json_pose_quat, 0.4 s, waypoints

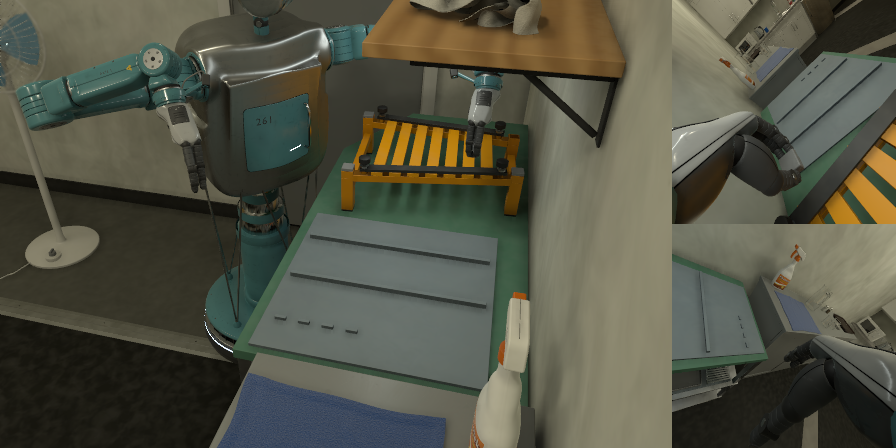R 401 -340 263, 0 0 -100, 98 -21 0, 96, tips 15 -12 123, 21 106 124, 4 106 125. L 582 289 203, 1 0 -100, -66 75 0, 24, tips 15 -27 124, 24 -66 125, 6 -66 125. Base. Camera 1431 -701 852, -68 47 -57, 57 82 -1
{"right": {"position": [0.401, -0.340, 0.263], "rotation": [0.000, -0.777, -0.630, -0.001], "gripper": 0.096, "thumb": [0.015, -0.012, 0.123], "index": [0.021, 0.106, 0.124], "middle": [0.004, 0.106, 0.125]}, "left": {"position": [0.582, 0.289, 0.203], "rotation": [0.004, -0.353, 0.936, -0.001], "gripper": 0.024, "thumb": [0.015, -0.027, 0.124], "index": [0.024, -0.066, 0.125], "middle": [0.006, -0.066, 0.125]}, "base": [0.000, 0.000, 0.000]}

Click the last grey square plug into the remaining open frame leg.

{"left": {"position": [0.536, 0.430, 0.199], "rotation": [0.001, -0.359, 0.933, -0.001], "gripper": 0.009, "thumb": [0.018, -0.055, 0.113], "index": [0.022, -0.052, 0.120], "middle": [0.005, -0.053, 0.120]}}
